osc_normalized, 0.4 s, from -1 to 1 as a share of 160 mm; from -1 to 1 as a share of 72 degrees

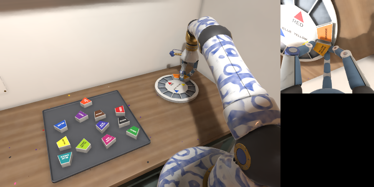R 631 -301 842, 0 -1 -100, 42 -91 0, 29, tips 0 -44 148, 10 5 149, -10 5 149. Base. Camera -7 309 1385, 69 -36 -63, -45 -89 3

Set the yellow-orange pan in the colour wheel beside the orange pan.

[0.002, 0.000, -0.042, 0.000, 0.000, 0.000, 0.80, 0.000, 0.000, 0.000, 0.000, 0.000, 0.000, 0.000, 0.000, 0.000, 0.000, 0.000, 0.000]
